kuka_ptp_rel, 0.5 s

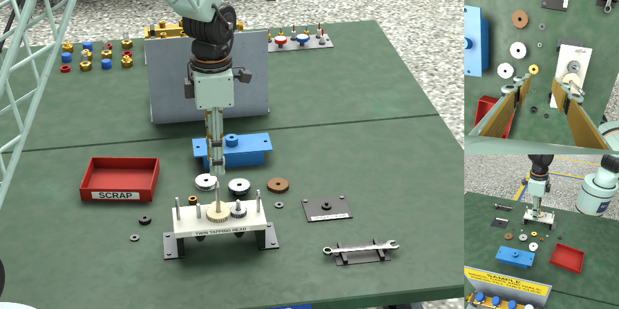R joints 78 35 111 -1 35 50, 168 -688 172, -1 2 -100, -79 61 2, 51. Torso joints 156. Base. Camera -879 233 1137, 60 -56 -57, -69 -72 -3

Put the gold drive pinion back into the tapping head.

PTP_REL {A1 -1.15, A2 7.70, A3 -0.92, A4 -0.05, A5 -6.79, A6 1.21}
